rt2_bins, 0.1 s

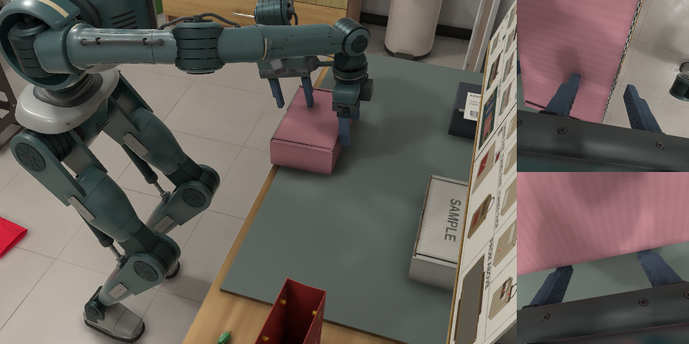R 599 3 63, 10 0 -99, -1 100 0, 85. L 468 36 75, 26 0 -97, -97 0 -26, 58. Base. Camera 754 -1030 851, -25 70 -67, 94 33 0

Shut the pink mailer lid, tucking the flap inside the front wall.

0 128 128 128 128 128 128 59 128 128 127 128 128 128 121 128 128 128
